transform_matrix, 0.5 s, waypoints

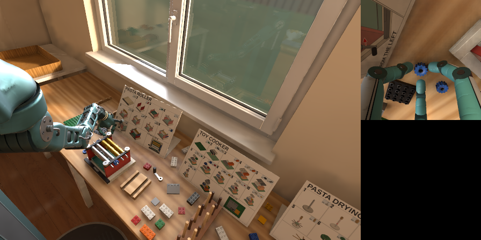R 371 454 25, 0 0 -100, -92 -40 0, 33, tips 0 -25 152, 21 12 153, -22 13 153. Base. Camera 161 -458 918, 49 58 -64, 81 -57 10
matrix: 0.400 -0.916 -0.004 0.371 -0.916 -0.400 0.004 0.454 -0.006 0.002 -1.000 0.025; gripper: 0.033; thumb: 0.000 -0.025 0.152; index: 0.021 0.012 0.153; middle: -0.022 0.013 0.153
base: 0.000 0.000 0.000

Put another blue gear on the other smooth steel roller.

matrix: 0.400 -0.917 -0.002 0.371 -0.916 -0.400 0.007 0.454 -0.008 -0.001 -1.000 0.016; gripper: 0.031; thumb: 0.000 -0.023 0.152; index: 0.018 0.011 0.153; middle: -0.019 0.011 0.153
